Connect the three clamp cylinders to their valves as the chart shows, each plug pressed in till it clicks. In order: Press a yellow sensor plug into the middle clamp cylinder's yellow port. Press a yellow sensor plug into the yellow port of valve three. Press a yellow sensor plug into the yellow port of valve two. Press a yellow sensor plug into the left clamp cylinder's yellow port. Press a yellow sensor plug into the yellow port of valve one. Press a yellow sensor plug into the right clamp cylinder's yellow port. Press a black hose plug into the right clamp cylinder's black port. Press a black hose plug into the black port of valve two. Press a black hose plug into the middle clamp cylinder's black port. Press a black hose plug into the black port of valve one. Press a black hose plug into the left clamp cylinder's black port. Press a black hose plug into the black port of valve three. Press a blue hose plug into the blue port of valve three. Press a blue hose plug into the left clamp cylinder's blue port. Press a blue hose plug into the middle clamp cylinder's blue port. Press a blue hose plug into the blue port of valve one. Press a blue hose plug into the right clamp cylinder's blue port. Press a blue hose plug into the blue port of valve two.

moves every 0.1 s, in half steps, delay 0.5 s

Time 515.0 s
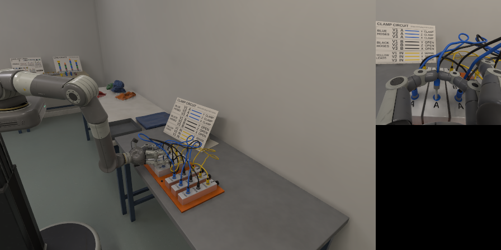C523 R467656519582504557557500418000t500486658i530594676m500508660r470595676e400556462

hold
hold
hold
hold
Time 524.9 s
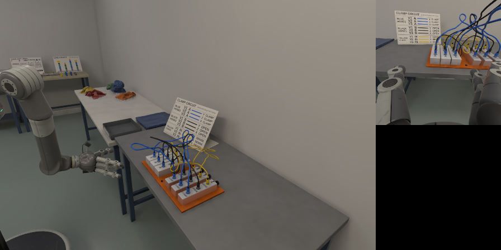C523 R410656495582522553555500416152t500407676i530622660m500591678r470625657e358544443

hold
hold
hold
hold
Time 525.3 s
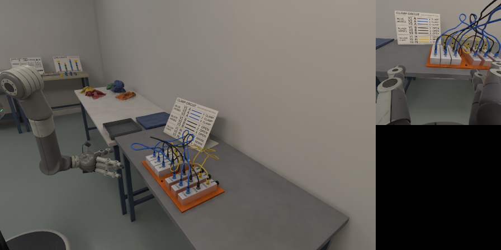C523 R410656495582522553555500416152t500407676i530622660m500591678r470625657e358544443

done
